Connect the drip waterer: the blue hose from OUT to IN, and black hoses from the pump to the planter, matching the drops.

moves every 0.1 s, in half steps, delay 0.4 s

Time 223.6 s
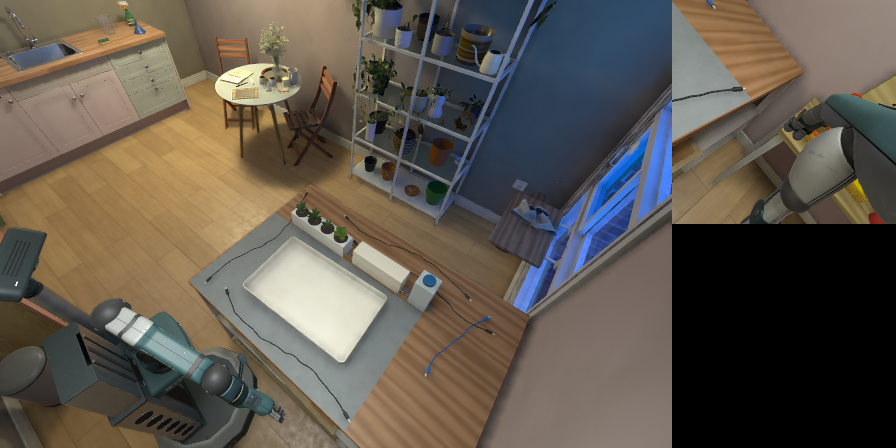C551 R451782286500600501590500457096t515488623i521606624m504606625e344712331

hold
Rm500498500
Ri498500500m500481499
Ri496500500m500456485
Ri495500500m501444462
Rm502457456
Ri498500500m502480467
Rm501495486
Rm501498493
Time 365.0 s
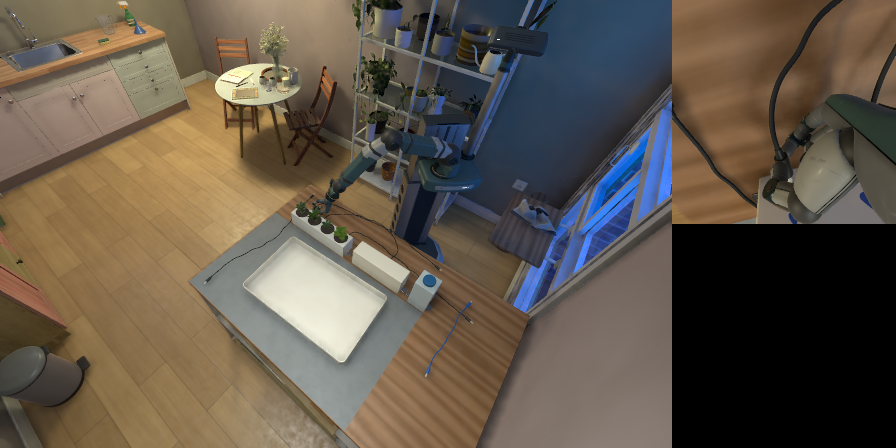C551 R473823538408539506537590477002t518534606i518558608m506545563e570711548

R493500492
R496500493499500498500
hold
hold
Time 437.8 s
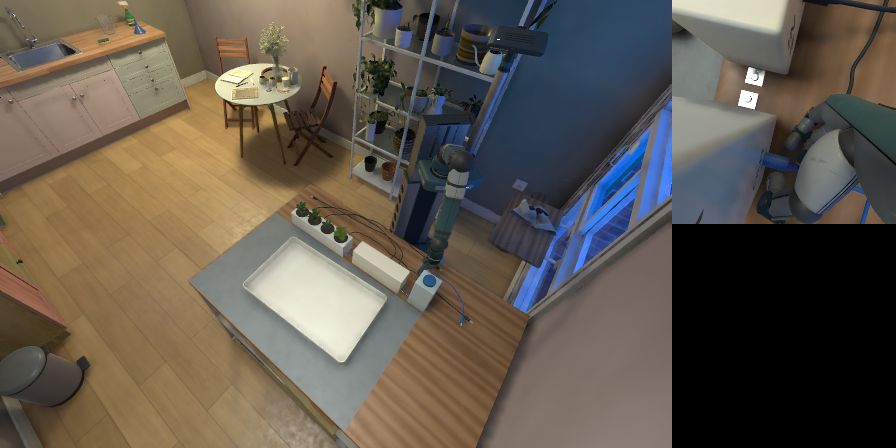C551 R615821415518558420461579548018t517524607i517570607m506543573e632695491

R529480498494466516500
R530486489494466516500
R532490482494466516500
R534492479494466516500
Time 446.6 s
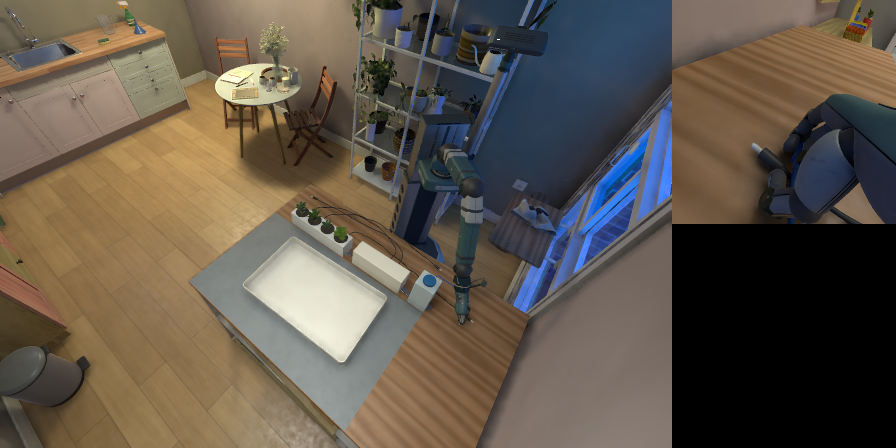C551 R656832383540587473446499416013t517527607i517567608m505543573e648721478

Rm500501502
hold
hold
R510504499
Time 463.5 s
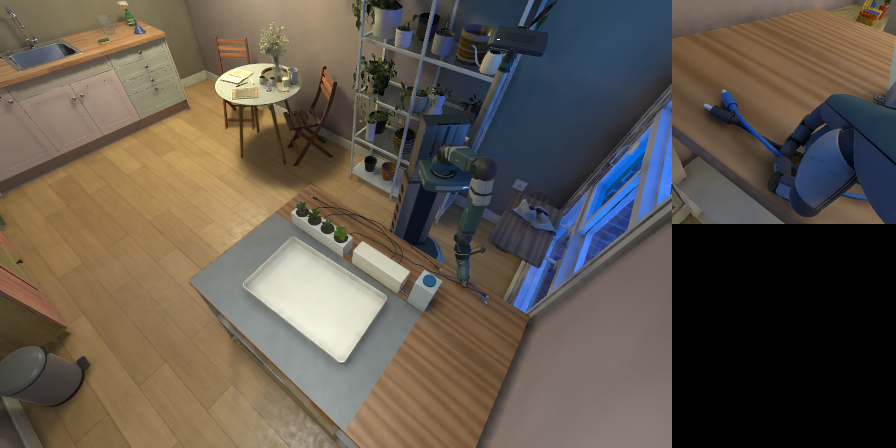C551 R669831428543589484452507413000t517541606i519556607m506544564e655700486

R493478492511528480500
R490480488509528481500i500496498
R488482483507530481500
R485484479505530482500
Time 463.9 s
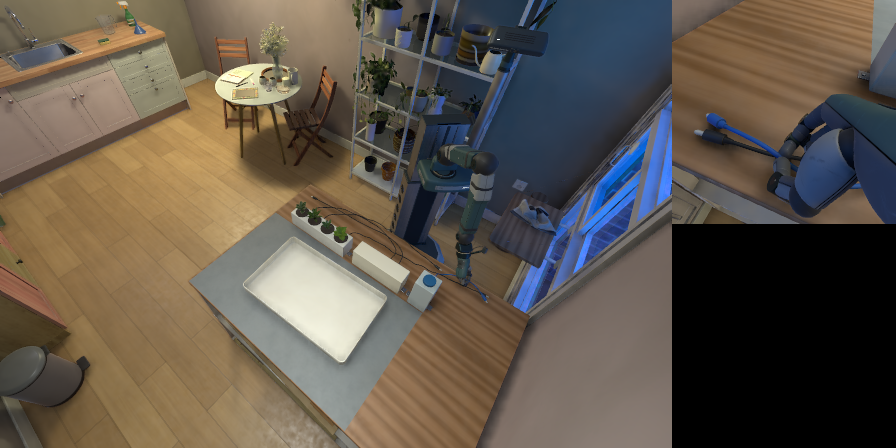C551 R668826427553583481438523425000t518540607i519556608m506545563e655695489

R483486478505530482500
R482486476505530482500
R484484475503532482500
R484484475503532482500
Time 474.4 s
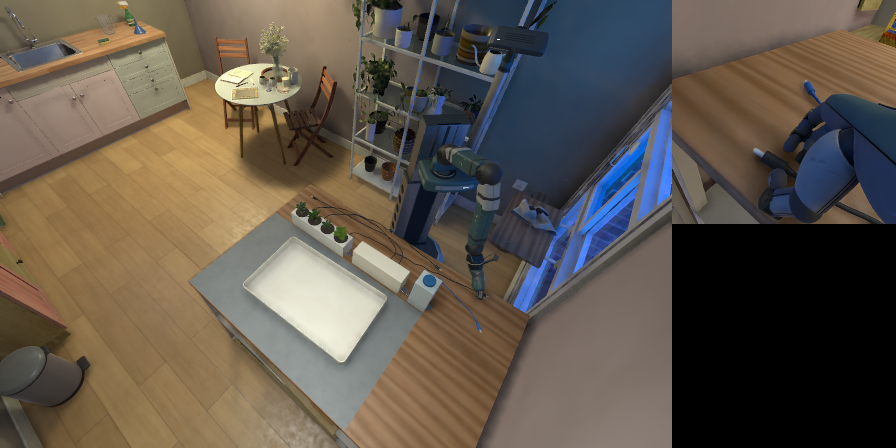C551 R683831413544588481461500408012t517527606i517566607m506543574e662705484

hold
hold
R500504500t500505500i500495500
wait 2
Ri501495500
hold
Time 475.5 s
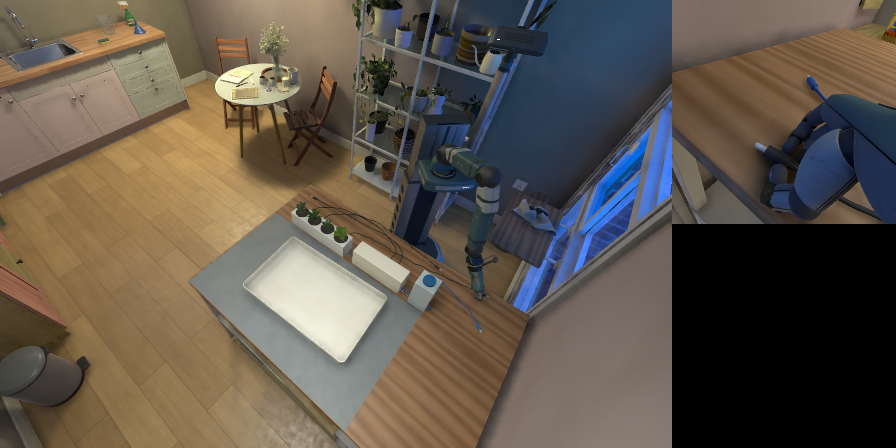C551 R683833413545587481461500408006t518532606i518562607m506543575e662708483

Rt500503500m500500497
Rt500503500
Ri501498500m500500497
Rm500500497
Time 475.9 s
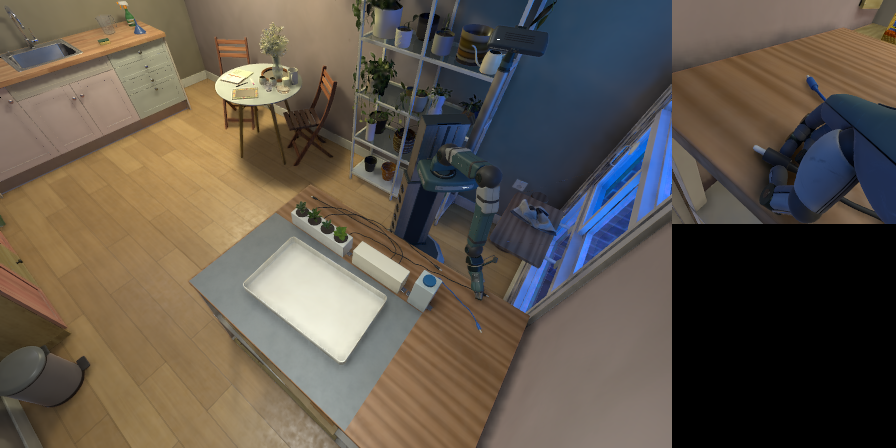C551 R683834413545587481461500408006t518530606i518557607m506543575e662708483

hold
Ri500497499m500500497
Rt499504499i500495498m500500497
Rt500507497i501492496m500500497
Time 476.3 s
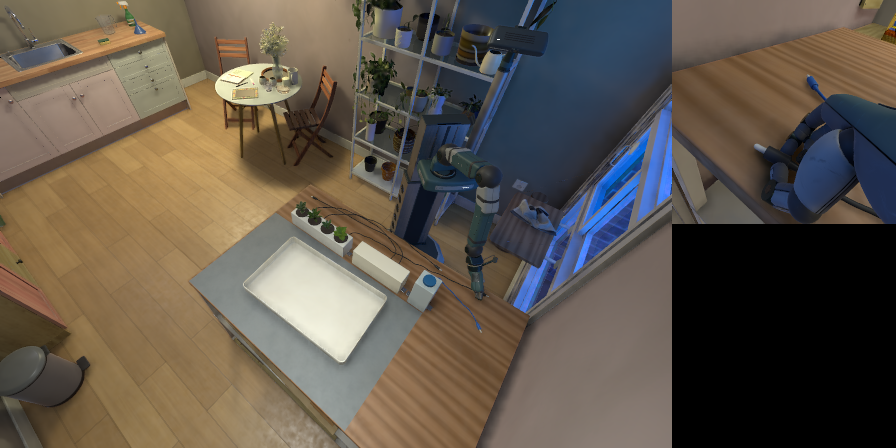C551 R683834413545587481461500408003t518533606i519558607m506544571e662708483

Ri501492496m500500497
Rt500508497i501491496m500500497
Ri501492496m500501498
Rm500501498
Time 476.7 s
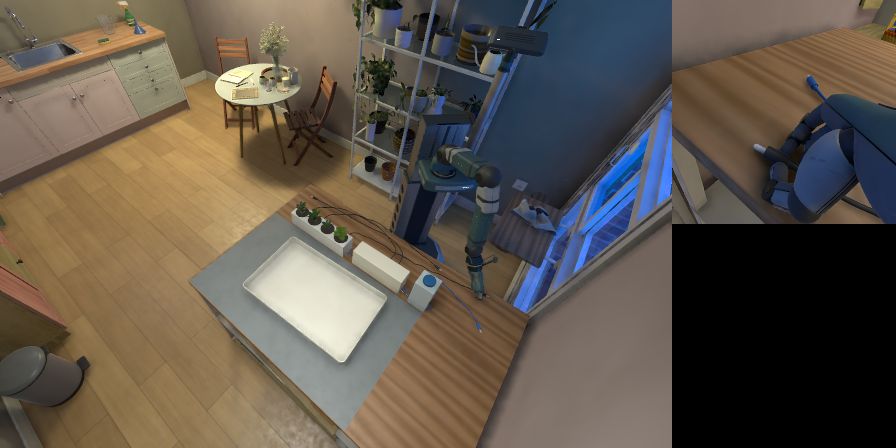C551 R683834413545587481461500408002t518533606i519558607m506544567e662708483

hold
R500498500t501509496i502490495
R500492500
R496476501499502498500t501508496i502491495
R489458503499506496500t500504498i501494497m500501499
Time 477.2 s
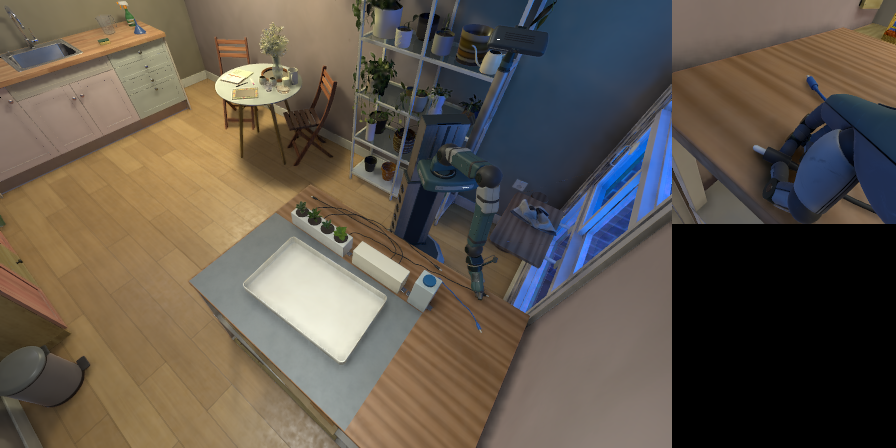C551 R683834413545587481461500408002t518534606i518557607m506544564e662708483

R475440507500512492500i501495498
R462426512498520486500
R450418515497526482500
R444414517496528480500i501494497
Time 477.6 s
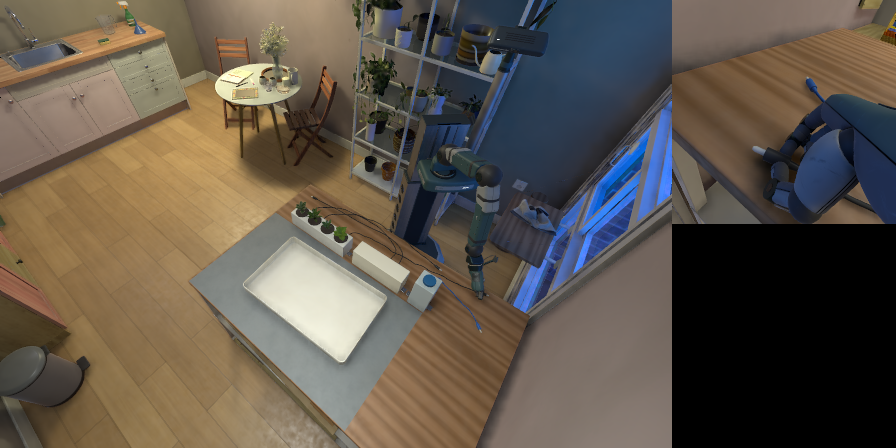C551 R683831413545587481461500408002t518534606i519557608m506545563e662706484

R439414518496530478500t501505497i501493496
R434422522498530480500t501506497i501492495
R425434527501530481500t501507496i501491495
R416446534501532483500t501508496i502491495
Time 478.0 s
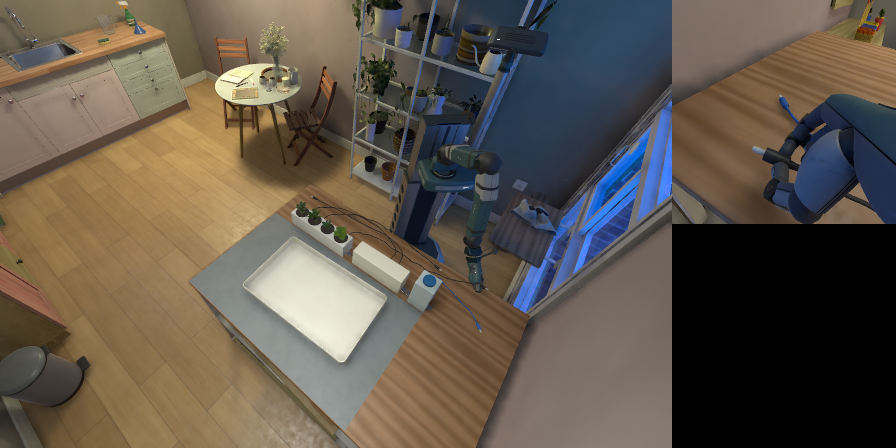C551 R676816415550582473449503414002t517534606i519557608m506546562e658693490

R412454539504532484500t501509495i502490494
R408458540504532484500
R406460541504534484500
R406460541504534484500
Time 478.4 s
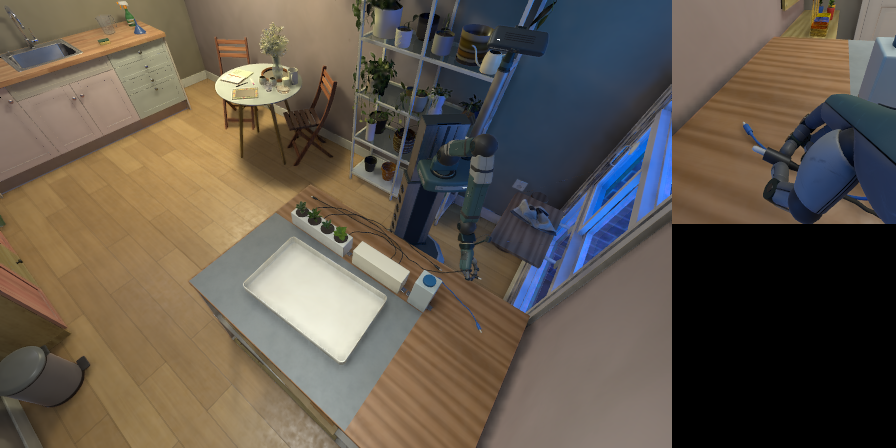C551 R662799419554574460432510428002t518534606i518557608m506546562e650680501

R408462540504534486500
R410466542504534486500
R412478547504534486500
R414496553505534488500
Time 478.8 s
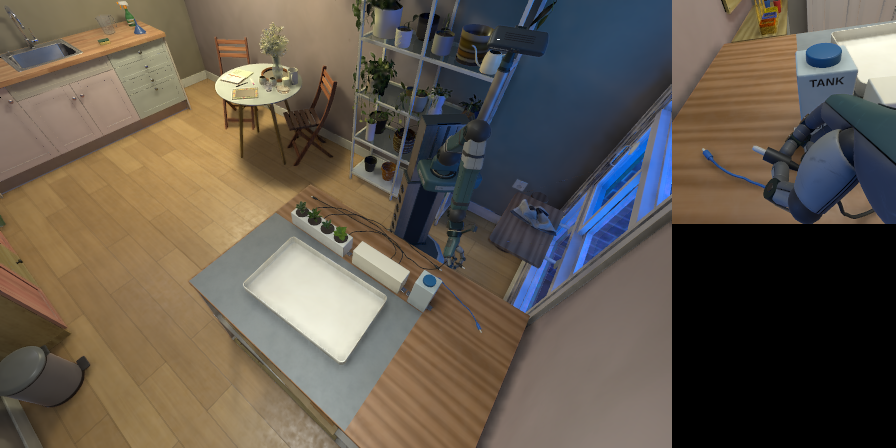C551 R643790427551568448418521447002t518534606i518557608m506546562e643671511

R417516558507532488500
R420532562509532487500
R422540565509532489500
R423544569509532489500
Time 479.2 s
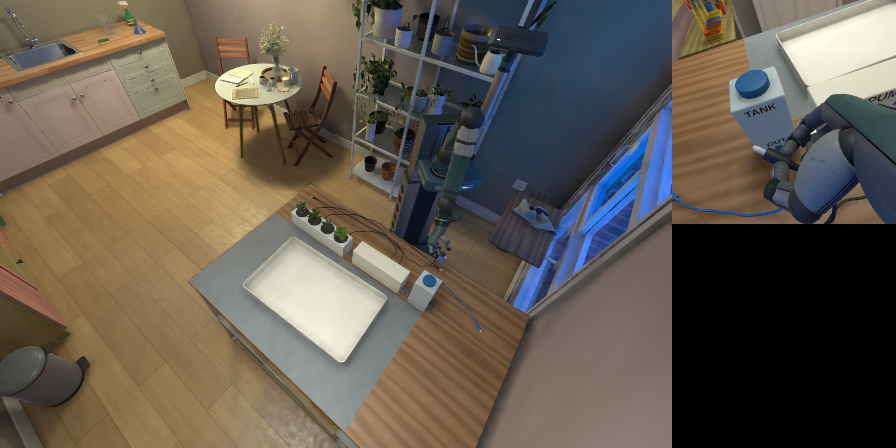C551 R624782436544565438410531469002t518534606i518557608m506546562e638665522

R424546567509532487500
R425548562509534487500
R426552552508534485500
R427558536510532484500
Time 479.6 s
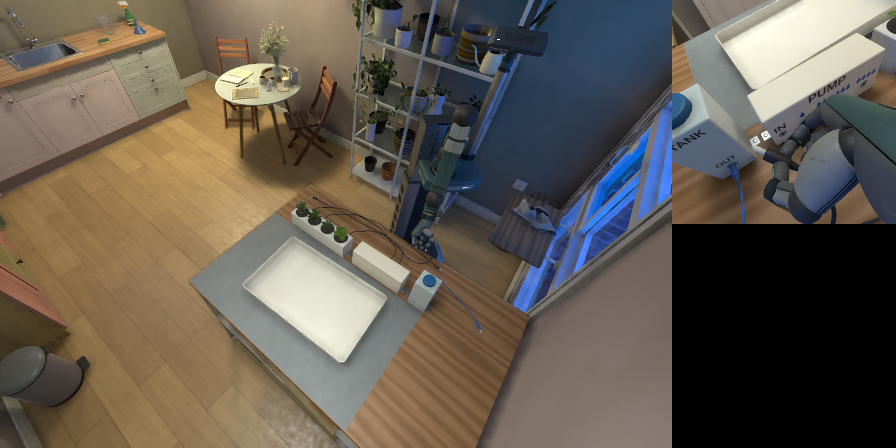C551 R607788448535564432409541493002t518534606i518557608m506546562e632665524

R432566523511530482500
R433570514511530480500
R436570509511530480500
R435570507511530480500
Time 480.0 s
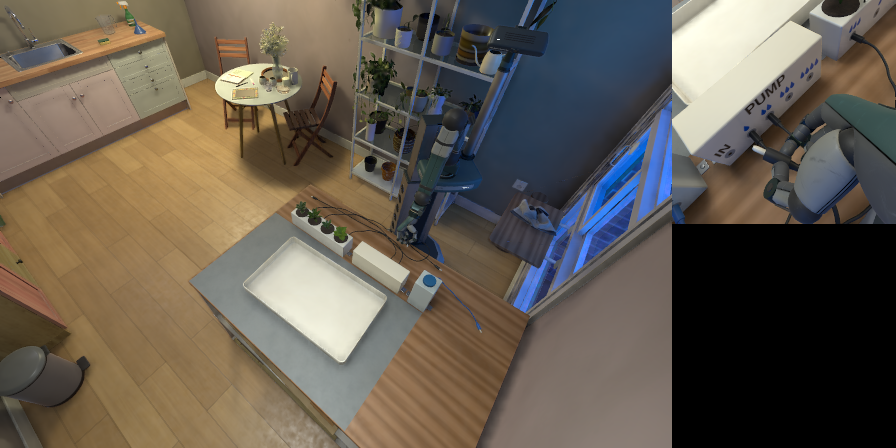C551 R592798461524565428415550517002t518534606i518557608m506546562e623669522

R443562507509526483500
R456548507507520488500
R473530506504512493500
R487512504
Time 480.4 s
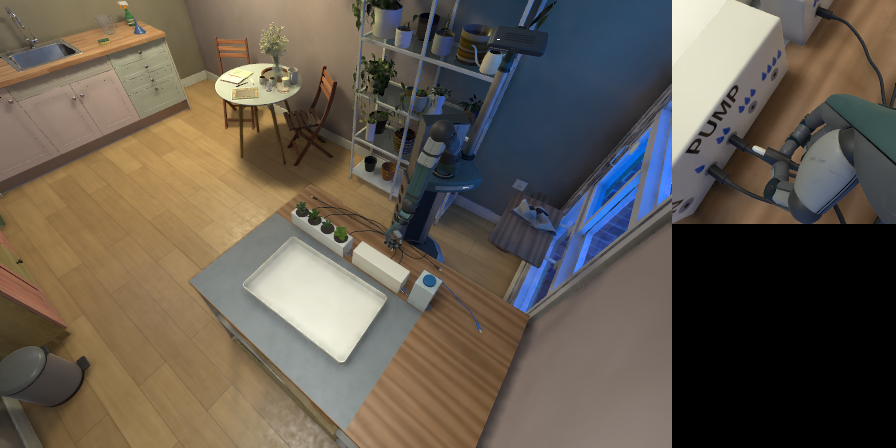C551 R578813463518568429430560539002t518534606i518557608m506546562e611679515

Rt501506498i501493496
Rt501503499i501495497
hold
hold
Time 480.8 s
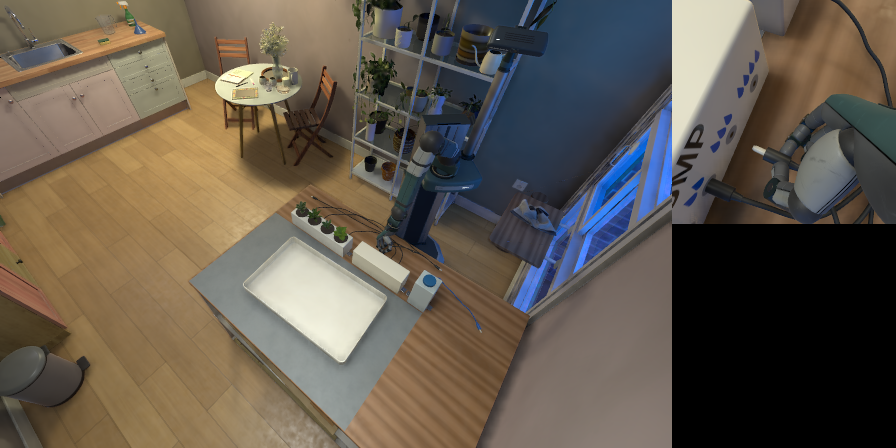C551 R569824464514570430443564552002t518534606i518557608m506546562e603688512

hold
hold
R496502495501492504500
R491504490502486506500
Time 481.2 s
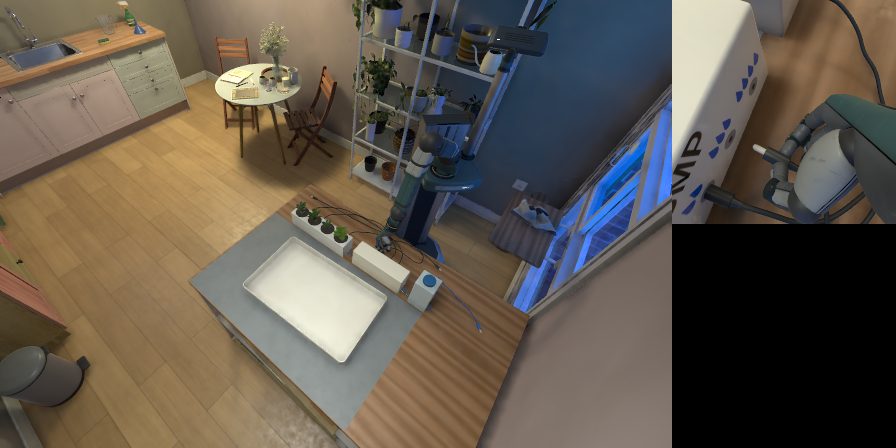C551 R569824464514570430443564552002t518534606i518557608m506546562e603688512

R486504488500484508500
R485502486500486506500
R487500485
R490500486
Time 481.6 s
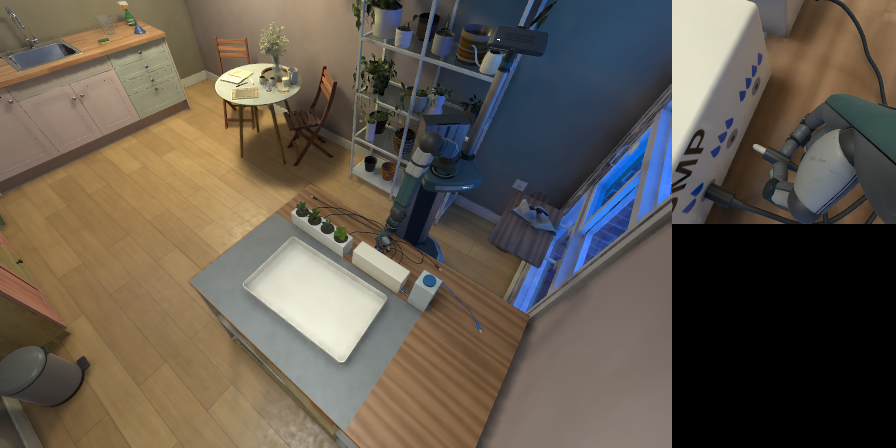C551 R568824464516570431440562550002t518534606i518557608m506546562e603688512

R490500488500500500500
R493500490
R494500493
R496500495
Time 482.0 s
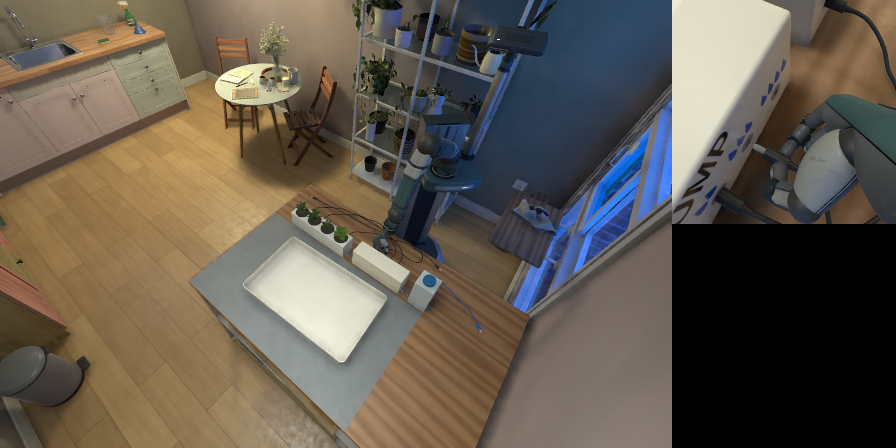C551 R565825461518571432434560546002t518534606i518557608m506546562e602690511

hold
Rt500504498
Rt500505497i501493497
Rt501506496i502492496
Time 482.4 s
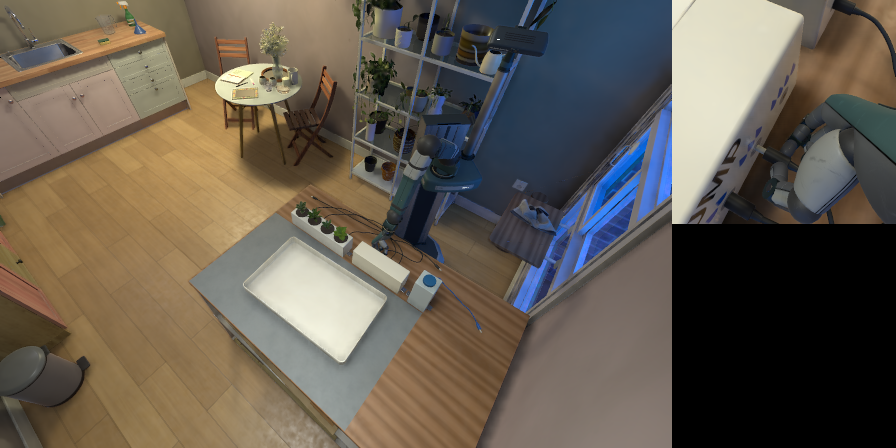C551 R564825459518571432434560546002t518534606i518557608m506546562e601691510

Rt501509496i502490495m500499501
Rt502514492i503486491
Rt502515492i503484490
Rt502516492
Ri504483490
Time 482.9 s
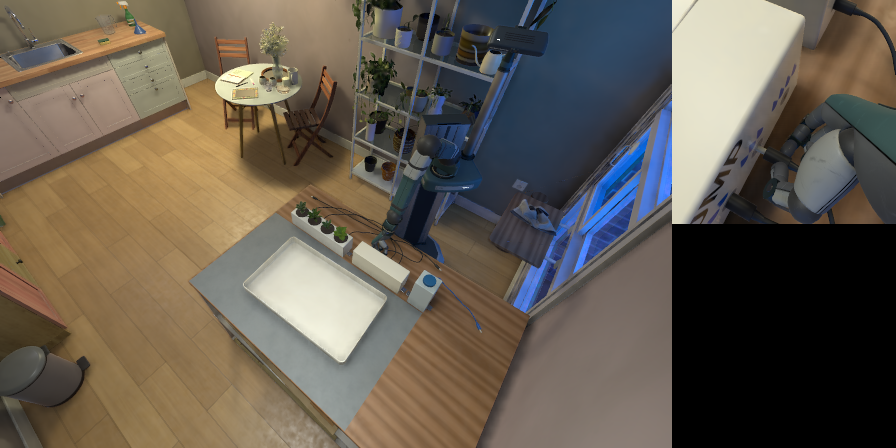C551 R564825459518571432434560546002t518534606i518557608m506546562e601691510

hold
hold
R499498496
R498498494
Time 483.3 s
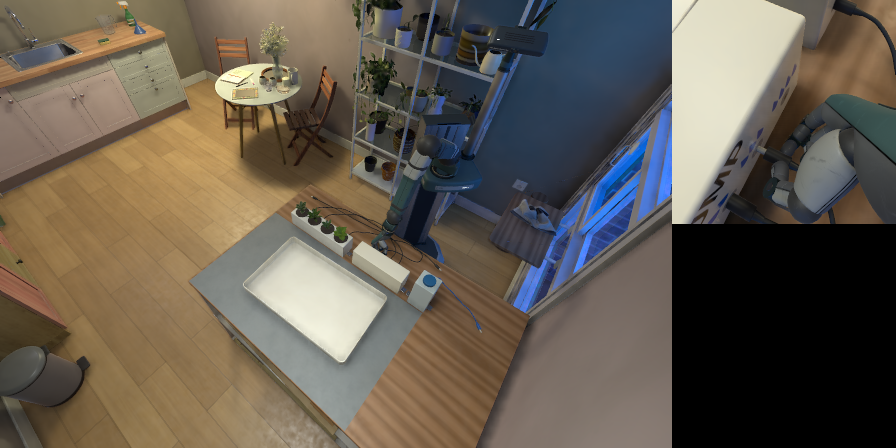C551 R564825459518571432434560546001t518535605i518557608m506545563e601691510

R496500493
R493500492
R495498491
R495496491500500500500
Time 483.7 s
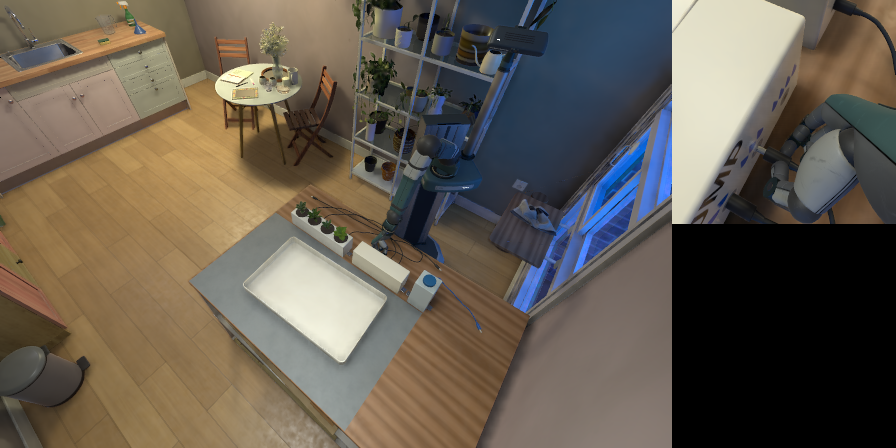C551 R564825459518571432434560546001t518535606i518557608m506545563e601691510

R493500490499502498500
R492500488501502498500
R492498488501502498500
R493496492
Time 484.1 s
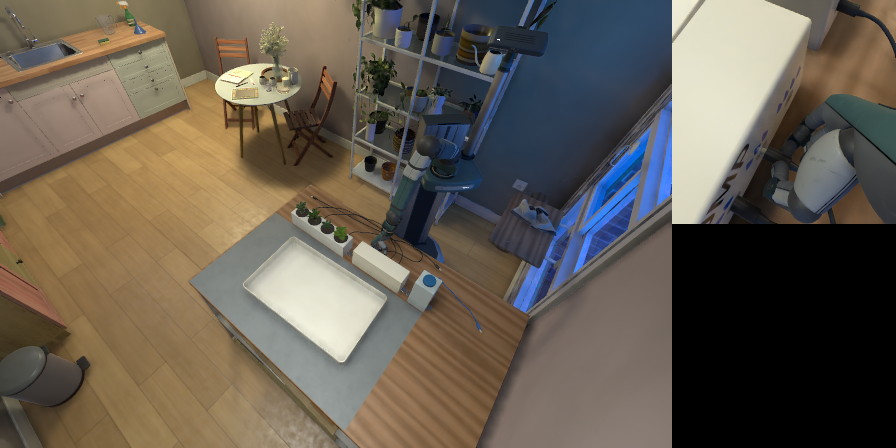C551 R563825458518571432434560546001t518535606i518557608m506545563e601692510

hold
R493498490500500500500
hold
hold
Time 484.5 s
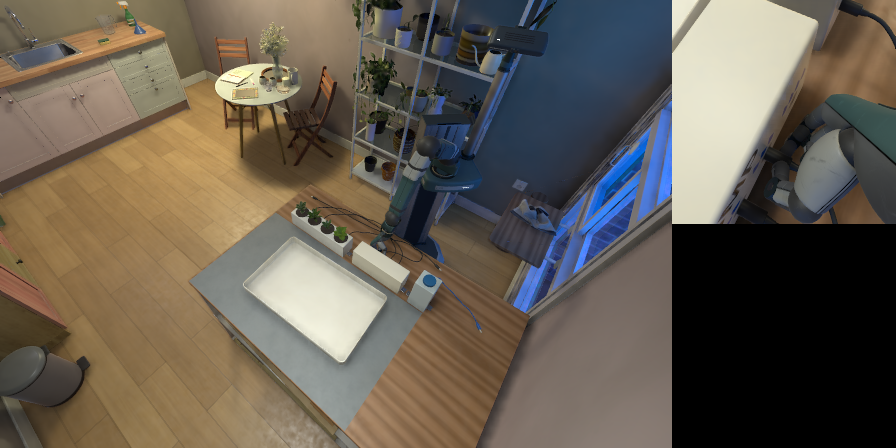C551 R562825457518572433436561547001t517535606i518557608m506545563e601692510

hold
R493498492
R494498493
R499498496499498502500
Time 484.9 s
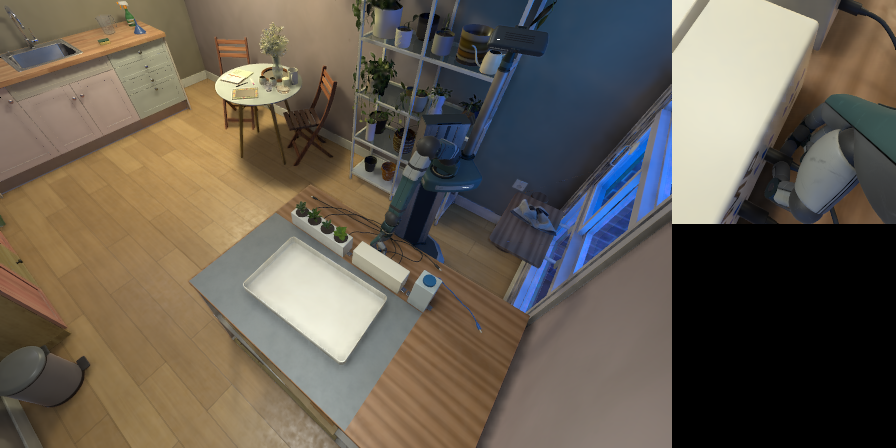C551 R562825457518572433437561548001t517535606i518557608m506545563e601692509

R502500499497496505500
R503500503499494504500
R503498503
Ri504483488
hold
R502500501
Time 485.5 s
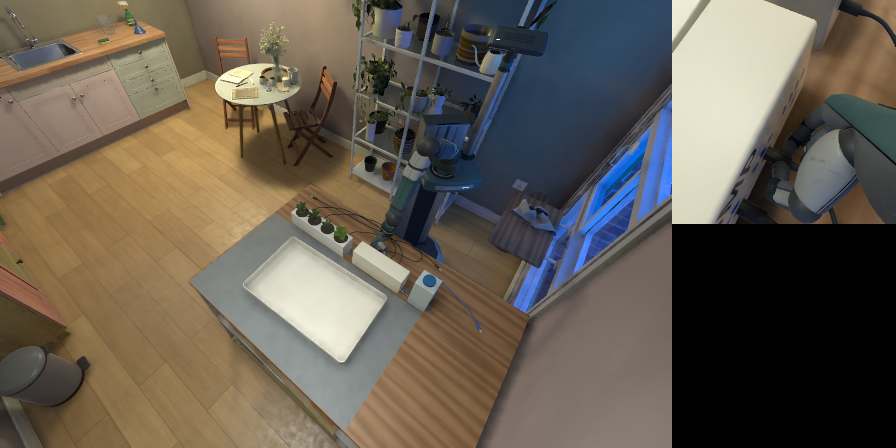C551 R562825457518571432435560546001t518535606i518557608m506545563e601692510

Rt501511494i503487491
R500500500t500504498i501495497
R499500496499502498500t500499500i500501500
Rt500496501i500503500
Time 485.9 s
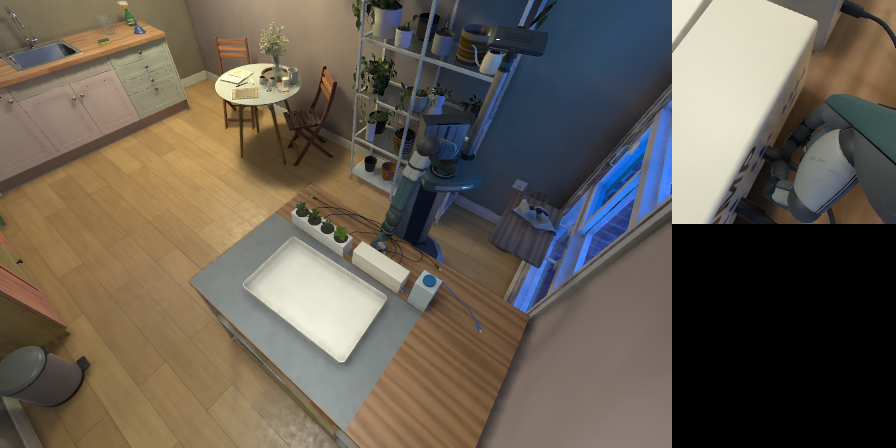C551 R562825457518571432434560546001t518535606i518557608m506545563e601692510

Rt500495502i499505500
Rt499489500i499512499m500499505
R501498502t499492501i499512499m500500506
R499492504500500500500t499495500i499507499m500500506
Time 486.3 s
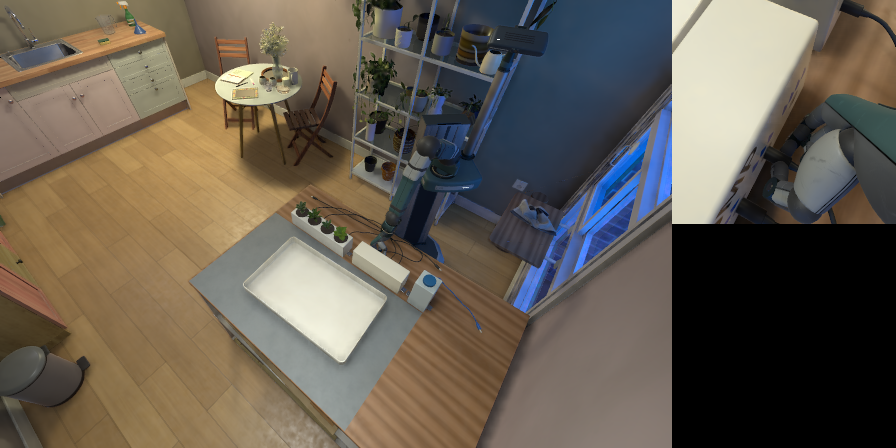C551 R562825457518571432435561546002t518534606i518559609m506545563e601692510

R498486509t500499500i500501500m500500506
R502476514501500502500t500500499m500499505
R509466516499496504500
R526464517498488509500m500500502
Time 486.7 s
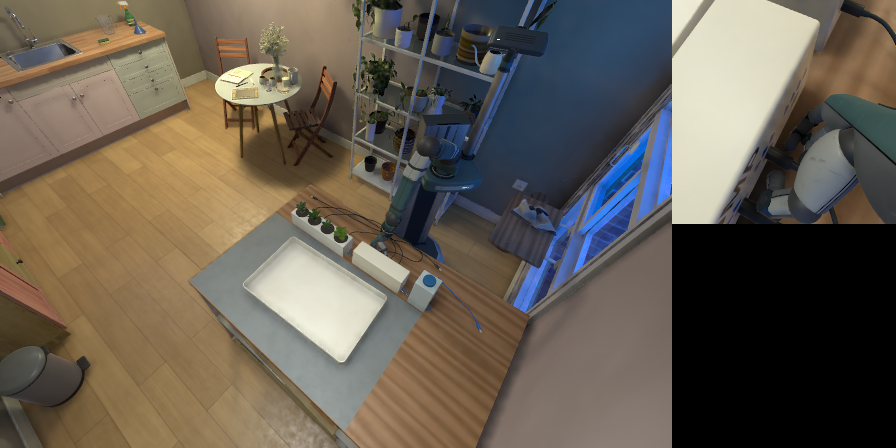C551 R562824457518571432435560546018t517524607i517570608m506544568e601692510

R542466515499478511500
R557476510498472515500
R567486507496468516500
R572494503496468516500
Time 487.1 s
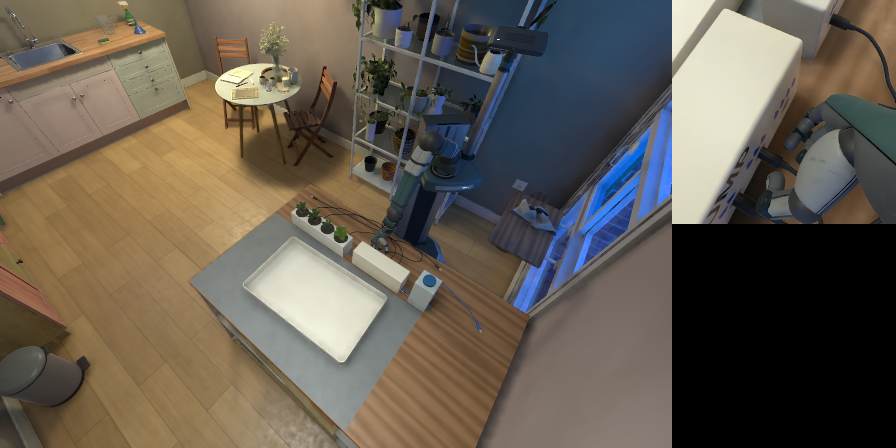C551 R563819459518571432433559544018t517524606i517570608m506543573e603688512

R571498501498466515500
R571500500499466517500
R571502500497466518500
R571502500496468516500
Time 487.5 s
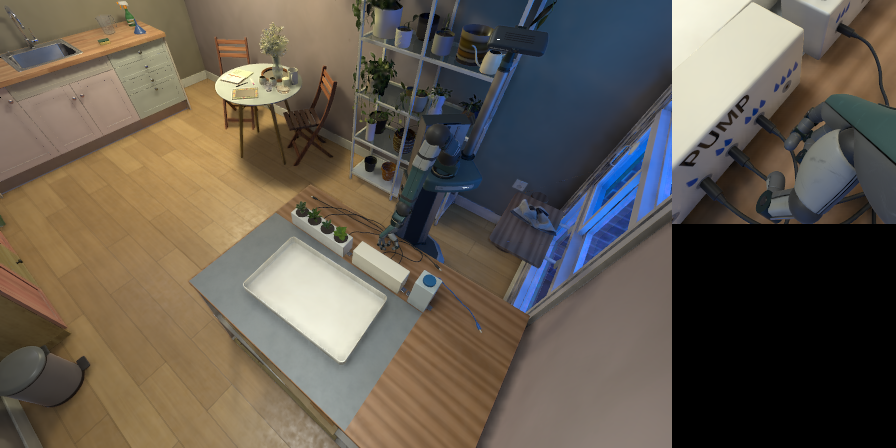C551 R576814462524573435419552528018t517524606i517570608m506544574e608681515

R570504498496468516500
R569510494496468516500
R567514492496468516500
R567516492497466518500
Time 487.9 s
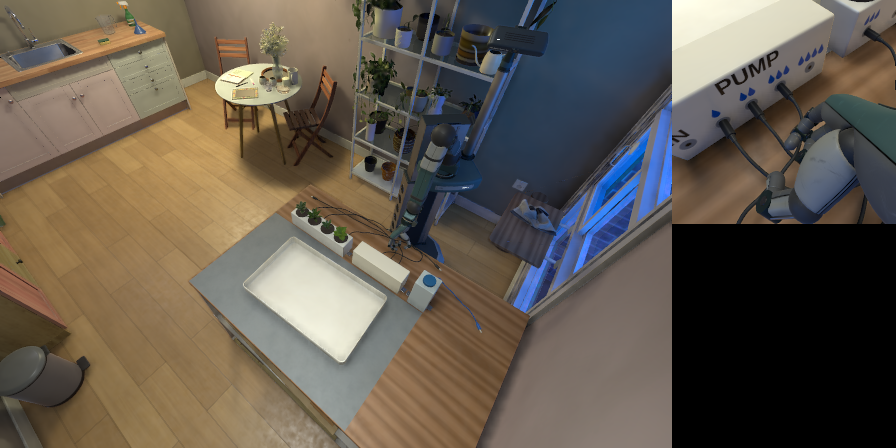C551 R591814463530575441409541505018t517524606i517570608m506544574e614680513

R565516493497466518500
R565516493494468516500
R565516493494468516500
R565518493494468516500
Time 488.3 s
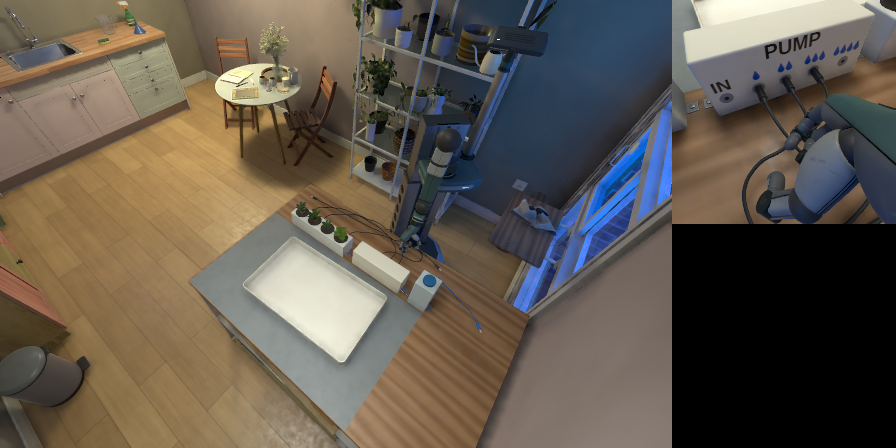C551 R605817462534578447406529482018t517524606i517570608m506544574e618681508

R565518493494468516500
R563516494494468516500
R558514493494470516500
R548512494495476512500
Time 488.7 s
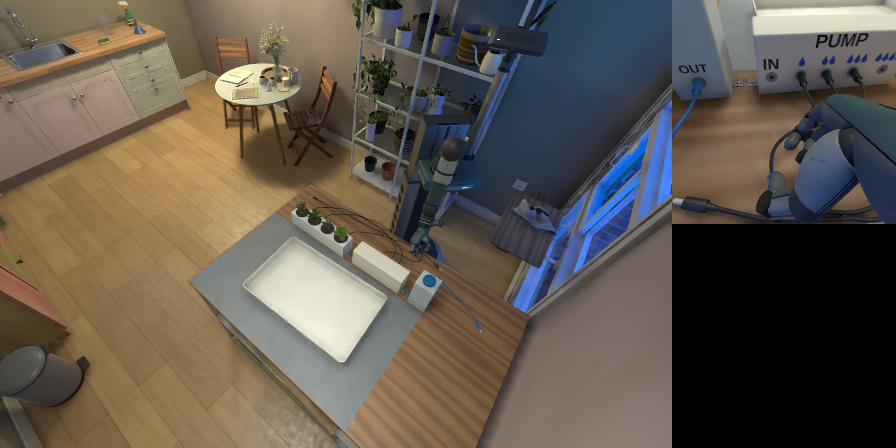C551 R618820462536581453410516459018t517524606i517570608m506544574e623686500

R537510497496484507500
R520504498497490505500
hold
hold
